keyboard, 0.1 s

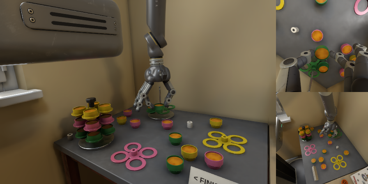R 78 219 717, 0 100 0, -99 0 -13, 42, tips 0 -34 176, 30 101 174, 0 31 178, -30 105 172. Camera 324, -2 22 98, 100 8 0

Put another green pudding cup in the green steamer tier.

> d7 f1 w17 q1 x15 index 0 -2 1 ring 0 -3 2
